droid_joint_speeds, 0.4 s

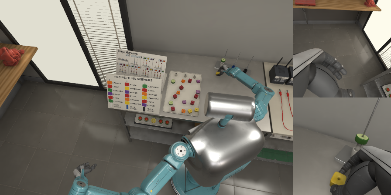R joints 32 59 -35 76 44 -38 70, 567 -499 21, 32 33 -89, 71 -71 -1, 13, tips 15 26 124, 15 66 125, 6 43 71. L joints 110 115 -68 70 102 -96 36, 218 684 340, 37 -64 -67, -52 -74 42, 36, tips 15 -21 125, 21 -72 126, 4 -72 125. Torso joints 353. Base. Camera -176 470 1433, 49 -19 -85, -45 -89 -6

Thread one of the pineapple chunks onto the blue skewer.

[0.07, 0.28, 0.12, 0.29, 0.21, -0.28, 0.00, 1.00, 0.000, 0.000, 0.000, 0.000, 0.000, 0.000, 0.000, 0.000, -0.008, 0.00, 0.00, 0.00, 0.00, 0.00, 0.00, 0.00, 0.63, 0.000, 0.000, 0.000, 0.000, 0.000, 0.000, 0.000, 0.000, 0.000, 0.000, 0.000, 0.000, 0.000]
